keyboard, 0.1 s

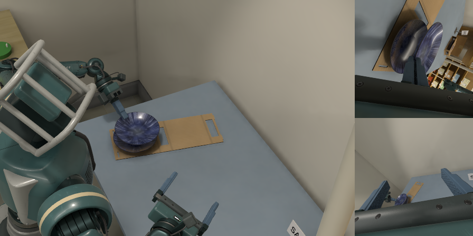R 52 1041 810, 45 8 89, 81 38 -44, 110. L -176 1411 1447, 53 61 -59, 38 -79 -48, 2. Base. Camera 2289, 1 70 71, 100 -1 0

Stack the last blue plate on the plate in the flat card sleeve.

L> a3 f5 w2 x2
